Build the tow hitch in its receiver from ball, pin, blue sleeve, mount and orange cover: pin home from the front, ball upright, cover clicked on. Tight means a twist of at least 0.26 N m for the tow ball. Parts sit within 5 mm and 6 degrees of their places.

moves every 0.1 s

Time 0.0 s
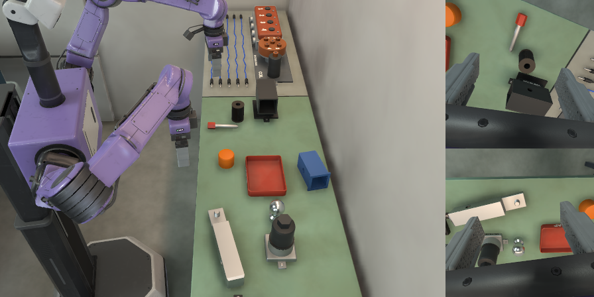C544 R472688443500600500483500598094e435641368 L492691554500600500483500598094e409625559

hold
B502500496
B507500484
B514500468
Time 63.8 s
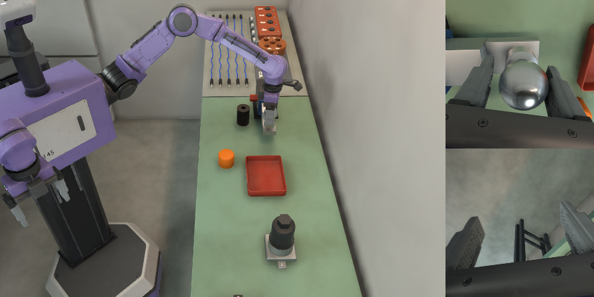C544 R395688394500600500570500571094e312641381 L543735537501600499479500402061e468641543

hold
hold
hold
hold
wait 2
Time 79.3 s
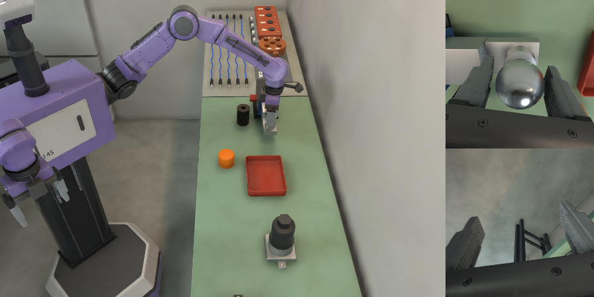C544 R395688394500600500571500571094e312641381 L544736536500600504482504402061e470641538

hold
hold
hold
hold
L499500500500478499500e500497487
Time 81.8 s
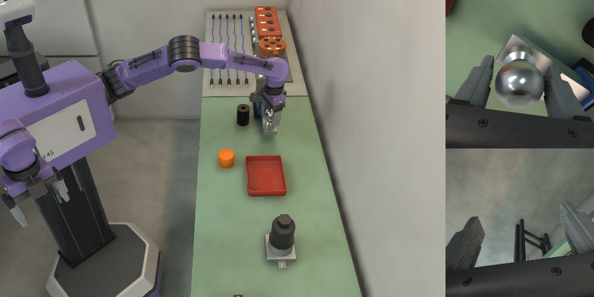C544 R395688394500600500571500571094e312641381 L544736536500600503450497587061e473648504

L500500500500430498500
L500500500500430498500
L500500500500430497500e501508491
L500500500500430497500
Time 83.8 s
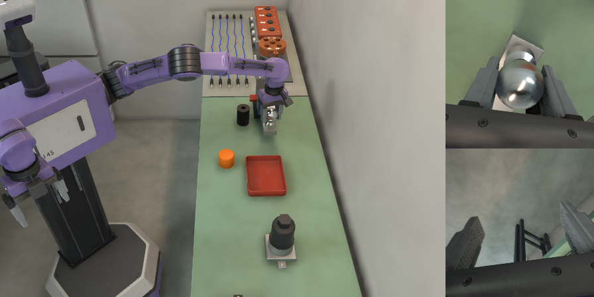C544 R395688394500600500571500571094e312641381 L544736536500600503402501479049e473653498

L500500500500570502500
L500500500500570502500
L500500500500570502500e499493508
L500500500500570502500
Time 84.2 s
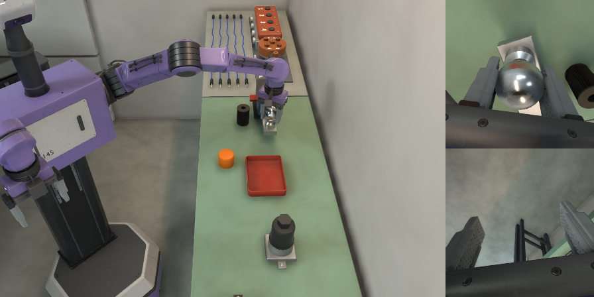C544 R395688394500600500571500571094e312641381 L544736536500600503417498555049e473650501

L500500500500570502500
L500500500500571502500e499492511
L500500500500571502500
L500500500500571503500
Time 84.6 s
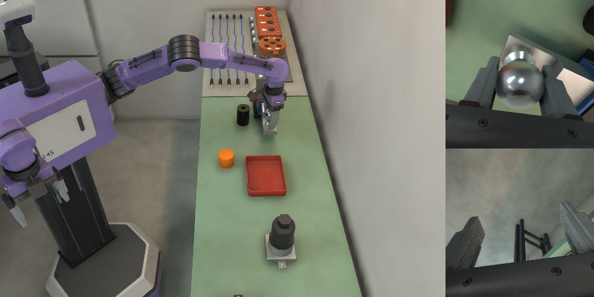C544 R395688394500600500571500571094e312641381 L544736536501600503482497598049e473648504

L500500500500570503500e499492513
L500500500500570503500
L500500500500570502500
L500500500500570502500
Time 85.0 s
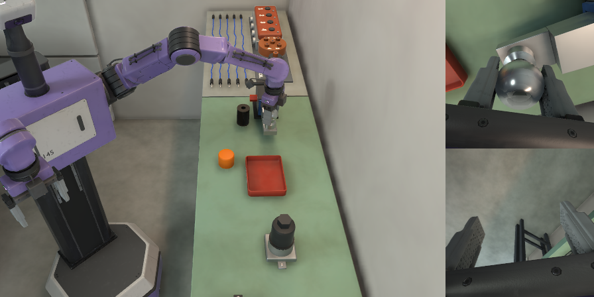C544 R395688394500600500571500571094e312641381 L544737536500600503558497581049e472645509

L500500500500570502500e498492516
L500500500500570502500
L500500500500570502500
L500500500500570502500
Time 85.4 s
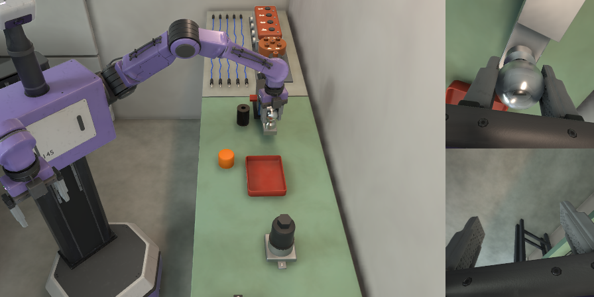C544 R395688394500600500571500571094e312641381 L544737536500600503599500515049e472643515

L500500500500570502500e498494521
L500500500500570502500
L500500500500570502500
L500500499500570502500
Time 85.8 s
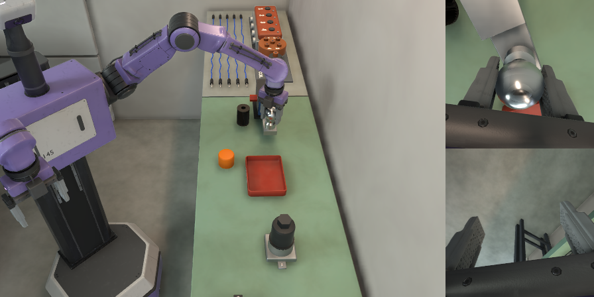C544 R395688394500600500571500571094e312641381 L544737536500600504580502440049e471641522

L500500499499570502500
L500500499499570502500e497499527
L500500500499568502500
L500500500499559502500
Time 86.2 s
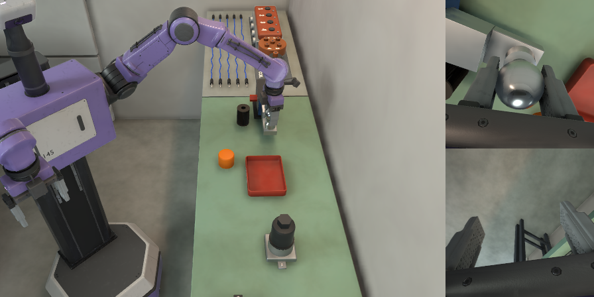C544 R395688394500600500571500571094e312641381 L544737536500600504514504401049e470640531

L500500500499547501500
L500499500499529501500
hold
L500499500499505500500
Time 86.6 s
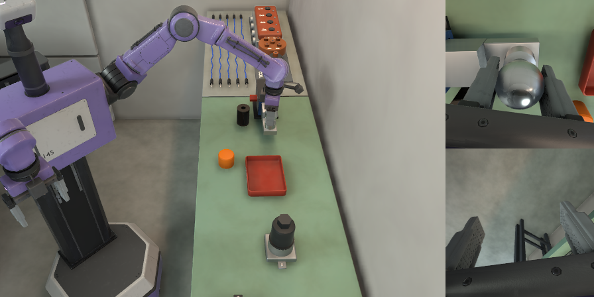C544 R395688394500600500571500571094e312641381 L544737536500600503480503402049e470641536

hold
hold
L500500499500500500500
hold
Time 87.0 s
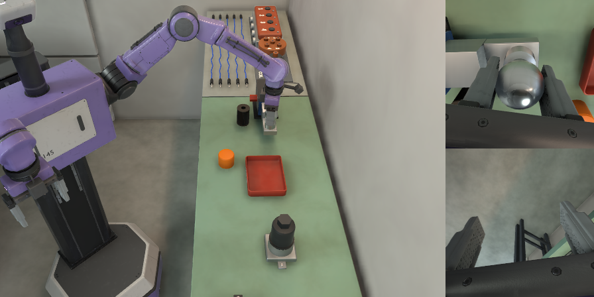C544 R395688394500600500571500571094e312641381 L544737536500600504479504402049e470641537

hold
hold
L500499500499500500512
hold
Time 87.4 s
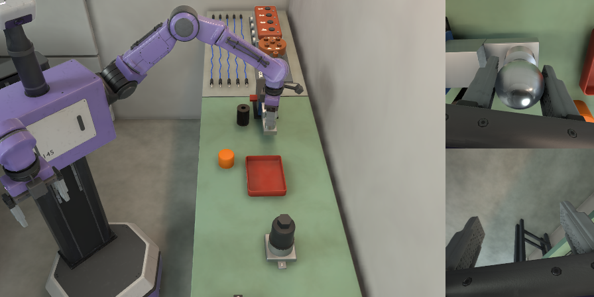C544 R395688394500600500571500571094e312641381 L544737536500600503479503402061e470641536

hold
hold
hold
hold
L499500500500477499500
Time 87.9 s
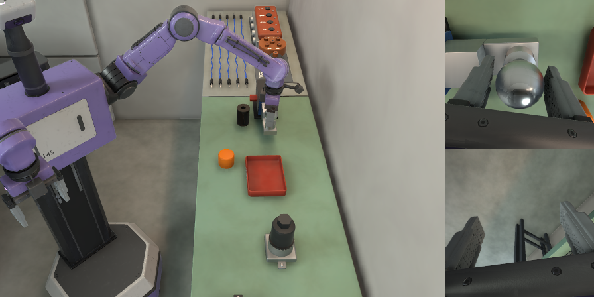C544 R395688394500600500571500571094e312641381 L544737536500600503479503402061e470641537

L499500500500454499500
L499500500501435498500
L500500499500429498500
L501500499500428497500
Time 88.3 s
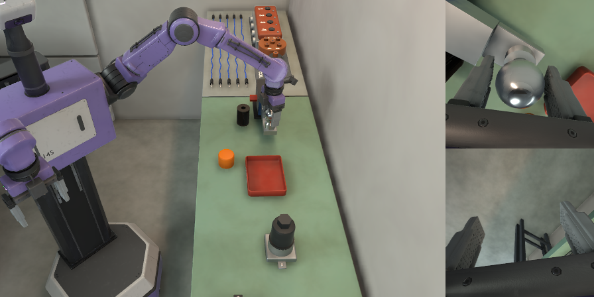C544 R395688394500600500571500571094e312641381 L543737536500600503547503412061e470640530

L501500500500428497500
L500500501500428498500
L500500500500428498500
L500500500500428498500e503506472
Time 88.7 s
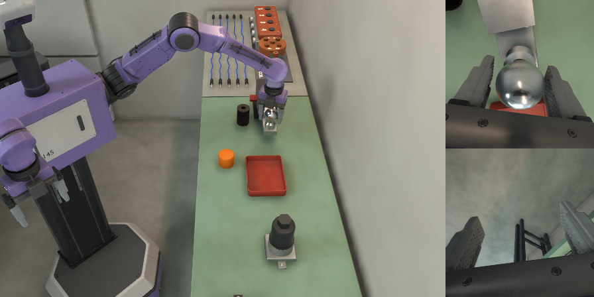C544 R395688394500600500571500571094e312641381 L544737536500600503597501474061e471641522

L500500500500430498500
L500500500500441498500
L500500500500455499485
L500500500500472499500
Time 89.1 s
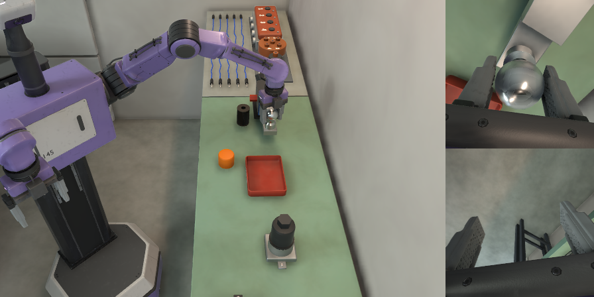C544 R395688394500600500571500571094e312641381 L544737536500600503592499539049e472643515

L500500500500488500500
L500500500500516501500
L500500501501543502500e499497511
L500500500500562502500
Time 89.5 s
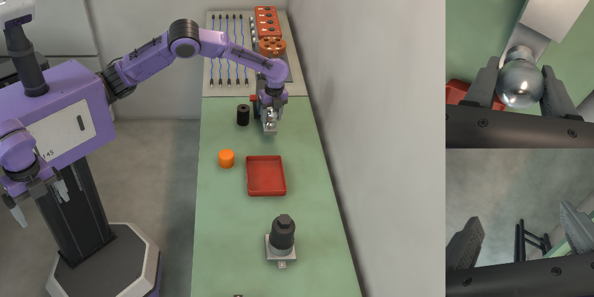C544 R395688394500600500571500571094e312641381 L544737536500600504598499520049e472643515

L500500500500570503500
L500500500500572503500e498495523
L500500500500572503500
L500500500500572503500
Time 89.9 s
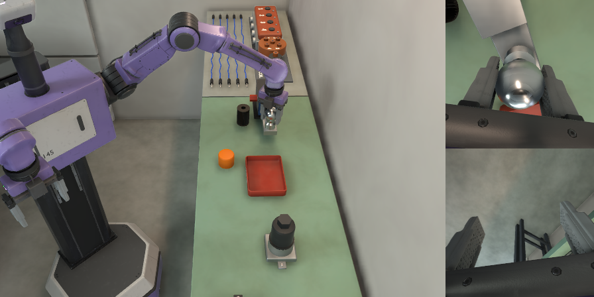C544 R395688394500600500571500571094e312641381 L544737536500600504587502451049e471641523

L500500500500572503500
L500500500500572503500e498500528
L500500500500571503500
L500500500500562503500
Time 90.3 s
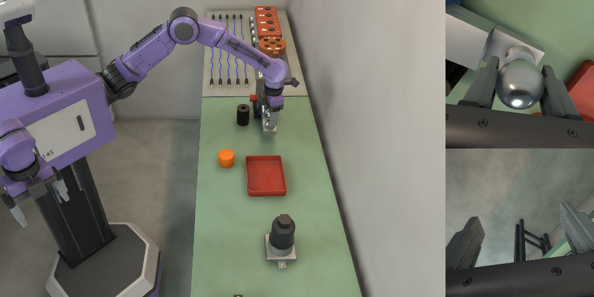C544 R395688394500600500571500571094e312641381 L543737536500600504516504401050e471641532

L501500500500551502506
L501500500500532501500
hold
hold
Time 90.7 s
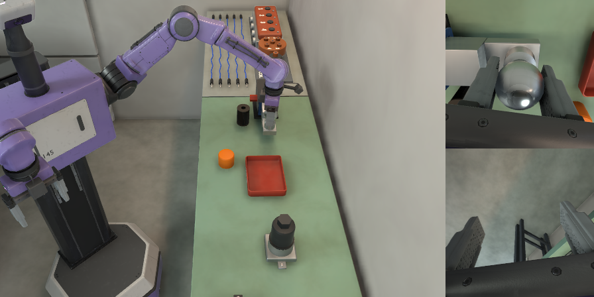C544 R395688394500600500571500571094e312641381 L543737536500600504481504402049e470641537

hold
hold
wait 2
L501500500500501500525
hold
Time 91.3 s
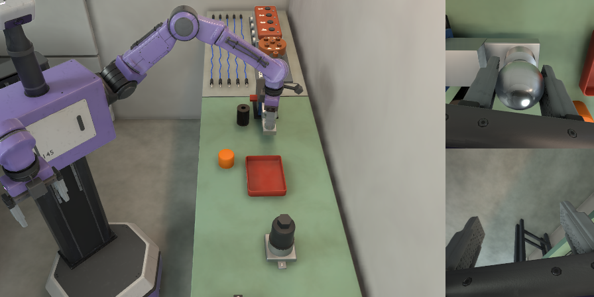C544 R395688394500600500571500571094e312641381 L543737536500600504481504402051e470641537

hold
hold
L499495500
L499487500500499500500
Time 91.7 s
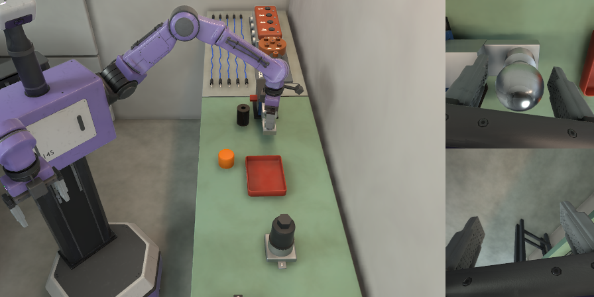C544 R395688394500600500571500571094e312641381 L544737536500600504480504402074e470641537

L500473500500497500500
L500459500499494500500
L498447498499492500500e484480494
L493439495499489500500
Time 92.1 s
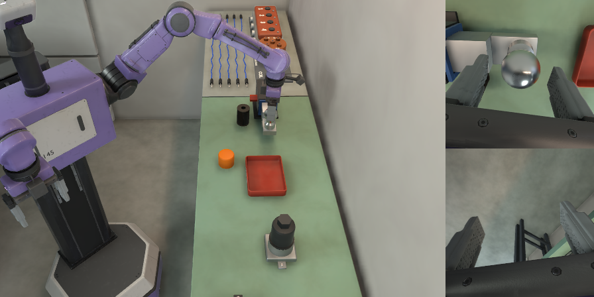C544 R395688394500600500571500571094e312641381 L544726536500600503485503401074e467637537

L483453487499486500503
L470482477499484500500
L459513468499483501500
L454533464500483501500
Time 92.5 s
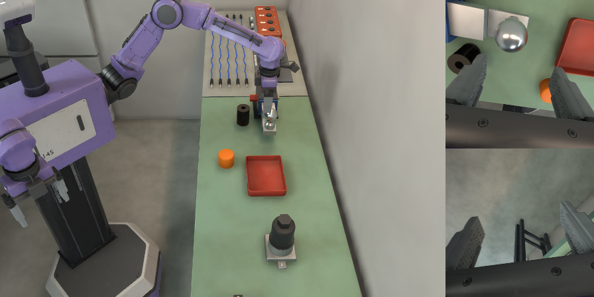C544 R395688394500600500571500571094e312641381 L536716530500600502501502400077e459629533

L454540463500484500500
L454542464499484500500e486489473
L453542464499484500503
L453542464499484500500
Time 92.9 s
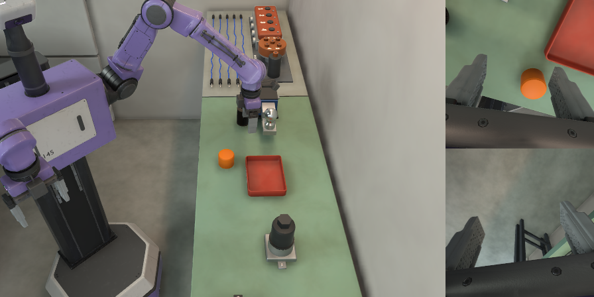C544 R395688394500600500571500571094e312641381 L521730518500600502520502402079e454624524

L455540465499485500503
L459537468499486500500
L466531474499488500500
L473524480499491500500
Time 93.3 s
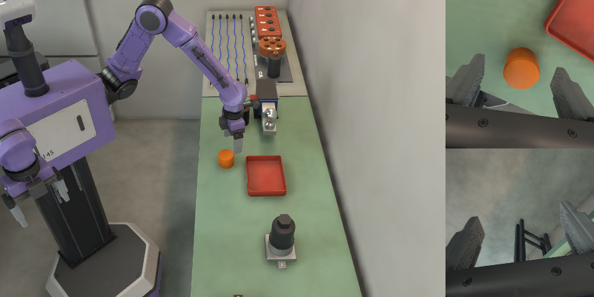C544 R395688394500600500571500571094e312641381 L507742507500600501536501407082e452624516

L483515487
L491508493499497500500
hold
hold
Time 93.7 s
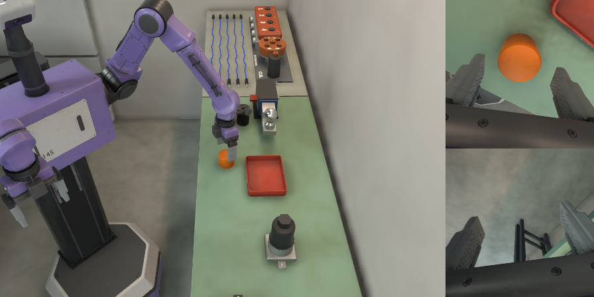C544 R395688394500600500571500571094e312641381 L502746504500600500541500409082e452625513

hold
hold
L500506501
L501514501
L501525501
